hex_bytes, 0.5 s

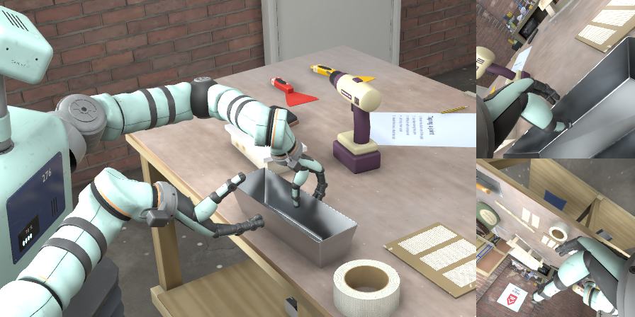R -24 534 897, 93 -27 23, 22 95 23, 81, tips 13 -9 104, 18 87 105, 3 87 105. L 91 754 1261, -9 99 -7, -81 -12 -58, 43, tips 13 -12 105, 18 -68 106, 4 -67 106. Camera 823, -3 46 89, 100 7 0

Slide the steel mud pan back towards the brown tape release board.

8008008008008008000008008008008008008008008008008008008008008008000007FF8AE7F680174B7F17FF73E7FD
